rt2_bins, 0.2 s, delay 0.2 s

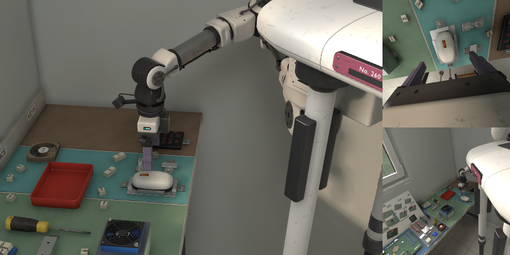R 568 205 109, 0 0 -100, 73 -68 0, 106. Base. Camera -424 853 901, 67 -53 -52, -61 -79 1

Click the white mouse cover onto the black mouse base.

0 128 128 128 128 128 128 0 128 128 128
